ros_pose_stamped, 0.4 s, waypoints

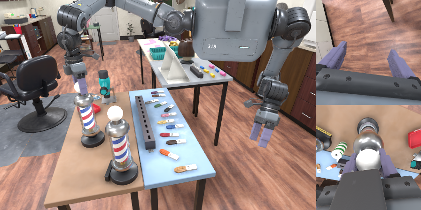R 326 -615 287, 0 0 -100, -62 -79 0, 49. L 327 136 117, 42 -20 -88, -90 -5 -42, 94. Camera 1006 -120 641, -85 -19 -50, -21 98 -2
right_pose: {position: {x: 0.3261, y: -0.6153, z: 0.2866}, orientation: {x: 0.945, y: -0.326, z: 0.001, w: 0.001}}
right_gripper: {position: 0.0495}
left_pose: {position: {x: 0.3268, y: 0.1356, z: 0.1174}, orientation: {x: -0.687, y: 0.685, z: -0.228, w: 0.082}}
left_gripper: {position: 0.0940}

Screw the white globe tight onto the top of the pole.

right_pose: {position: {x: 0.3261, y: -0.6154, z: 0.2866}, orientation: {x: 0.806, y: -0.592, z: -0.001, w: -0.003}}
right_gripper: {position: 0.0449}
left_pose: {position: {x: 0.3258, y: 0.1371, z: 0.1177}, orientation: {x: -0.688, y: 0.685, z: -0.227, w: 0.082}}
